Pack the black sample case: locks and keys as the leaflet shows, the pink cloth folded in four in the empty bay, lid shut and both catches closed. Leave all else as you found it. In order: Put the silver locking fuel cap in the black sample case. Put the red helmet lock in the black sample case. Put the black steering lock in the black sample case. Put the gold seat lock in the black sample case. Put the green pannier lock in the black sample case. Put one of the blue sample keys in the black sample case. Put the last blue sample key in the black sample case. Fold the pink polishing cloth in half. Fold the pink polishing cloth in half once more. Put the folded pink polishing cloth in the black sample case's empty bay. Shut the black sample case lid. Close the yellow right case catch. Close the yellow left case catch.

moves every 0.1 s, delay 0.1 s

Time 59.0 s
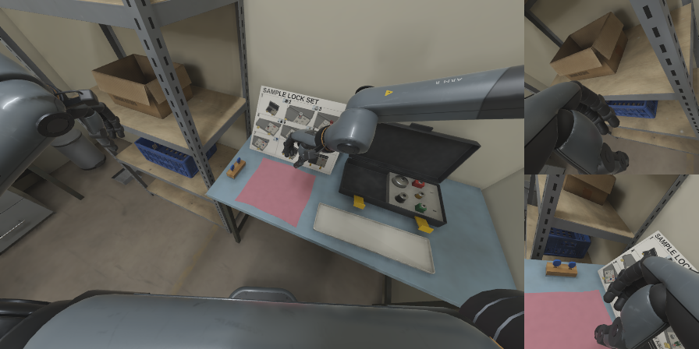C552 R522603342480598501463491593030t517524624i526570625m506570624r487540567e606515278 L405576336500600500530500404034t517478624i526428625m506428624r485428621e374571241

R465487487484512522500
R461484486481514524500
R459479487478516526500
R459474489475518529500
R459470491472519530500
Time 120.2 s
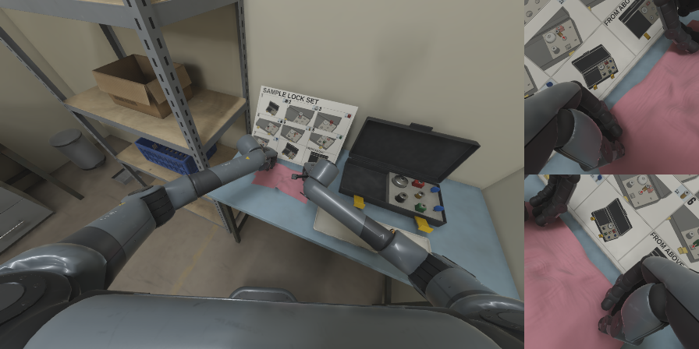C552 R548657362500600501512499599007t517535624i525559625m506558624r487540567e595608260 L510657382501600501435502424006t517465623i524443625m506442625r486441621e434595298

hold
Rt500501499 Lt500501500i500499500r500502500
Lt500496499i500503499m500502499r501506500
R500502498 L499501498t501489497i499507498m500503499
R499502495 L497501495t502484494i499510497m500505498
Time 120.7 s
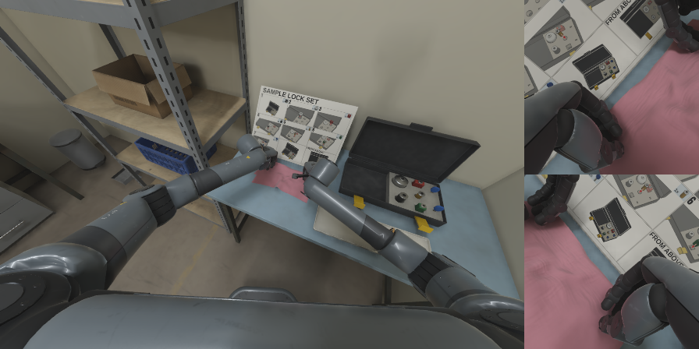C552 R548657361500600501512499599005t517536623i525559625m506558624r487540567e594608260 L509657381501600501435502424000t517458621i524446623m506444624r487446621e433595297

R497502491500499500500i500499500 L495501491500499500500t502488496i499507498
R496502488500498500500 L494500487t501494498i500505499r500501500e487503494
R495502486t500499501 L493501484499498500500t500508503i500495501m500496502r499495500e485503493
R494502485499498500500 L492501484i501494501
R494502485499498500500 L492501484500498500500
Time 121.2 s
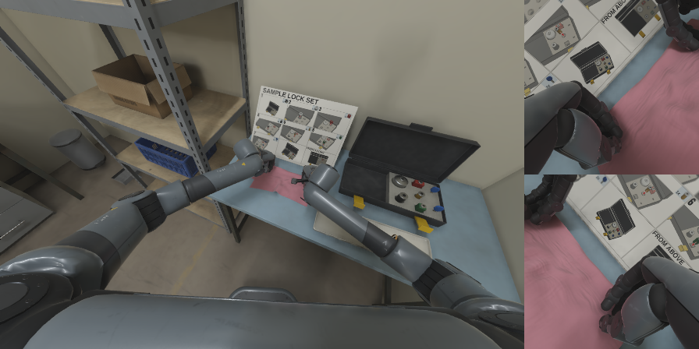C552 R546658356499600501510499600005t517537623i524558625m506558624r487540567e596608256 L506657375501600501436501423001t517461622i524443624m506443624r487444621e426597293

R494502485500498500500t500498501 L493501484t500504501i500496501r500498500
R495502487 L494502486t500503501m500499500
R496502490499499500500t500497501 L495502489499499500500
R498502494
L499502499i500500501
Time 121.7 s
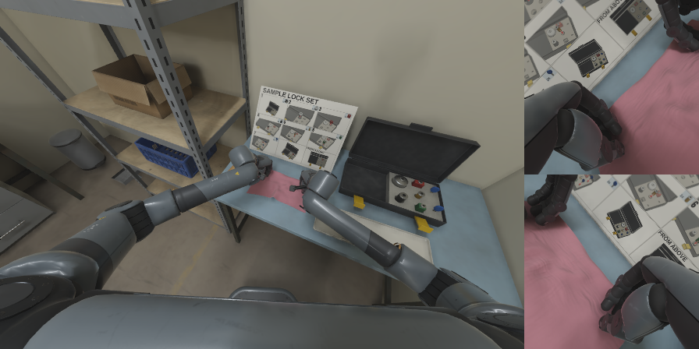C552 R544657350499600501507499600005t517536624i524558625m506558624r487540567e597609252 L503657369501600501438502421007t517464624i525440625m506442624r486442621e421600289

Rt500497500 L500502500500500501500
Li500501500
hold
Ri500501500 Lt499500500
Rt500497501 Li500501500
L499501500
R501498500 L499498500
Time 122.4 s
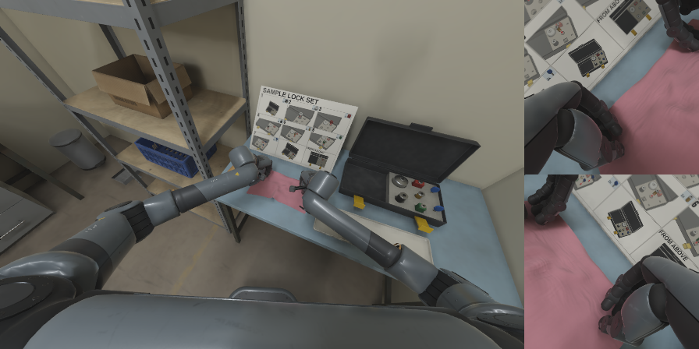C552 R544657350499600500507500600007t517535624i525558625m506558624r487540567e597609252 L503657368501600501438501421007t516465624i525442625m506442624r486442621e421600289

R500494499t500494500i500504500m500504500 L499494500t500502500i500498499m500498500r500497500
R498489494t500490500i501509500m500509500e505497499 L498488495t501508500i501492499m500492500r499492500
R495486488501500500500t500490499i501511500m500511500 L495486488t501511500i501488500m500489500r499488500
R493490484503503500500t500494500 L492490483502499498500m500491500r499491500
R492495482504506499500 L492496481504499497500
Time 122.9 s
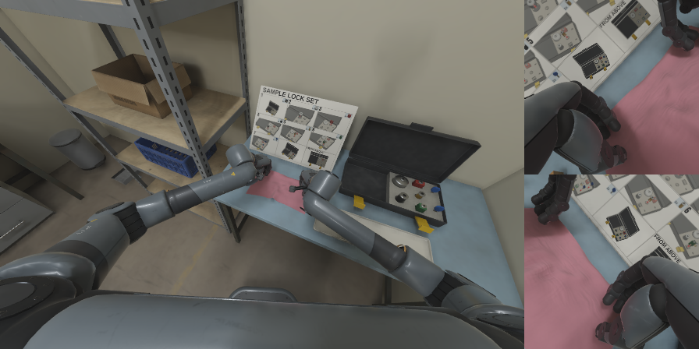C552 R542652345499600502509498600028t517524623i526569625m506568624r487540567e598609250 L501652364502600502439503421027t517474624i525431625m506432624r485431621e415600286

R491499482505507499500i500501500 L491500480504499497500
R491500482506507499500 L490500481504498497500
R491500482506506499500 L491500481504498496500
R492501483505506499500 L492501482504499497500
R495505489 L495506489
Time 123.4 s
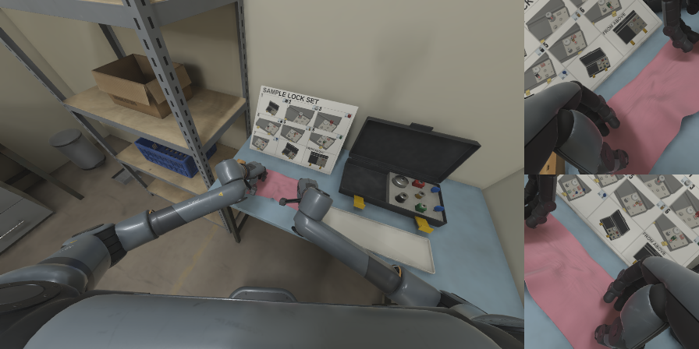C552 R537652336502599513522487597030t517523624i526570625m506570624r487540567e595613241 L496652353508599511442514420030t517476624i526430625m506430624r485430621e407604274

R498510496 L499511496501500499500
R500512501500500500500 L500512500
R501510501e501499501 L500510501
R500508500 L500508500
R500506500 L500506499
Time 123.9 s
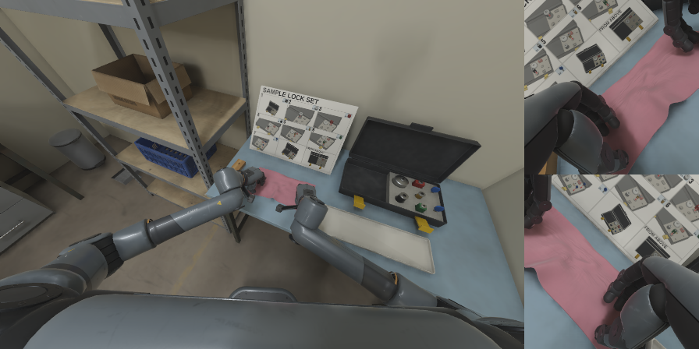C552 R537657335503599513523486596030t517524624i526570625m506570624r487540567e594614240 L496656353509599512442515420030t517476624i526430625m506430624r485430621e408606271

hold
L500506500t500502500
L500506501
Rt501498500
Lt501502501
R501504501 L500504501t501503501
